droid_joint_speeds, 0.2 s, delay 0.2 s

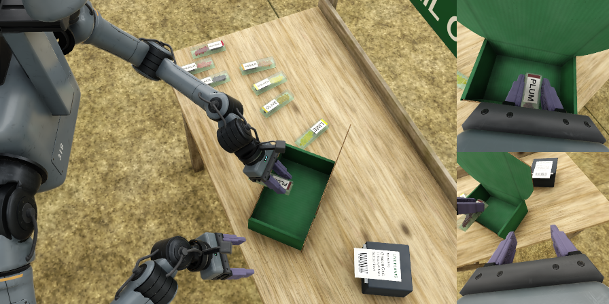R joints 8 60 -37 131 -22 -52 -104, 465 -216 161, 72 17 -67, 24 -97 0, 70. L joints 29 17 -46 96 -30 -61 -122, 574 -1 117, 61 -27 -74, -41 -91 0, 35. Torso joints 473. Base. Camera 454 -551 1289, -2 48 -88, 100 0 -2

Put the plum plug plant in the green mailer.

[0.00, -0.02, -0.01, 0.00, 0.02, -0.02, -0.02, 0.26, 0.19, -0.23, -0.13, -0.38, 0.13, 0.07, -0.05, 0.65, 0.000, 0.000, 0.000, 0.00]
